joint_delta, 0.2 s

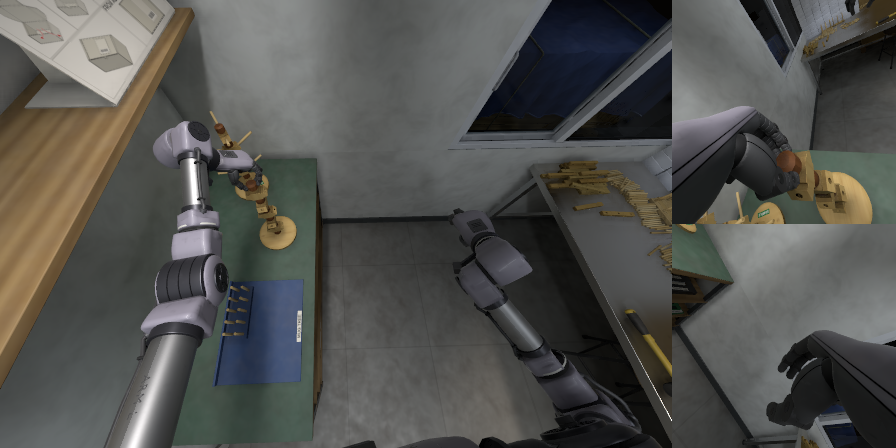R joints -20 40 130 0 -65 20, 419 -435 350, 19 -39 -90, 98 6 18, 43, tips 15 18 124, 23 76 125, 5 76 125, -11 40 66, -27 38 59. L joints 61 -1 45 34 -90 -58, 696 160 384, -4 -3 -100, -43 90 -1, 24, tips 16 -26 124, 22 -65 125, 5 -64 125, -12 -43 56, -28 -40 51. Torso joints 722. Base. Camera 221 -13 964, 43 -9 -90, -21 -98 0

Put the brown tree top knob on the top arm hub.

R496506502501500505500t500500500i500500500r500501499l500500500 L566505361524509388485t501485496i499508498m500505498r500500500l500501501
